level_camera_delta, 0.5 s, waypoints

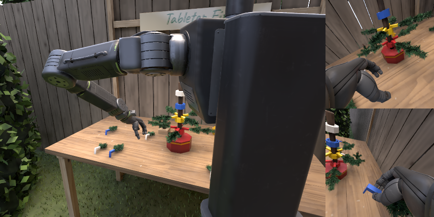R 444 220 973, -27 95 -12, -41 0 91, 7, tips 13 27 104, 21 46 105, 5 47 105, -8 35 47, -18 35 43. L -107 390 833, 30 94 -14, -40 -1 -92, 45, tips 13 -10 105, 19 -68 105, 5 -68 105, -9 -34 56, -18 -33 50. Base. Camera 541, 0 29 96, 100 0 0

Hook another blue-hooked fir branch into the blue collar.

R497499500500500500493t502514494i498493497m499493496r500500500l500500500 L499501500500500500500t500500500i500500500m500500500r500500500l500500500 B522578438
